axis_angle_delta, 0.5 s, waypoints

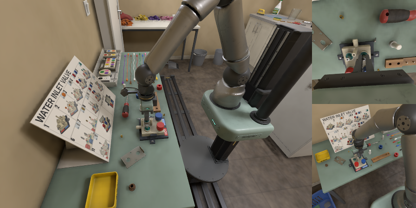R 485 96 885, 0 0 -100, -1 -100 0, 9. Base. Camera 515 555 1379, -11 -73 -67, -99 13 3

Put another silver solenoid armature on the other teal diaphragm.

position: 0.0 0.0 -0.3; rotation: 0.24 -0.86 -0.45 0.1; gripper: 0.6
